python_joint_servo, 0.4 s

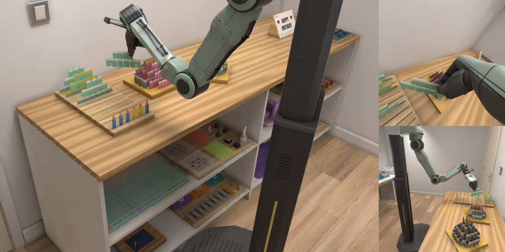R joints 18 22 102 -34 -94 59, 626 -288 223, 21 -7 -97, 9 -99 9, 0, tips 19 48 148, 22 64 150, 8 54 76, -14 51 67. Torso joints 737. Base. Camera -168 1098 914, 29 -78 -56, -93 -37 4
arm.servo_j([0.315, 0.388, 1.785, -0.585, -1.639, 1.023])
arm.gripper.move(0.000)
arm.move_thumb(0.019, 0.048, 0.148)
arm.move_index(0.022, 0.064, 0.150)
arm.move_middle(0.008, 0.054, 0.076)
arm.move_ring(-0.014, 0.051, 0.067)
torso.move(0.737)
base.move(0.000, 0.000, 0.000)

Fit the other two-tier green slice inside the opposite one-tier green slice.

arm.servo_j([0.334, 0.454, 1.700, -0.715, -1.766, 1.228])
arm.move_thumb(0.021, 0.063, 0.143)
arm.move_index(0.025, 0.050, 0.145)
arm.move_ring(-0.013, 0.051, 0.067)
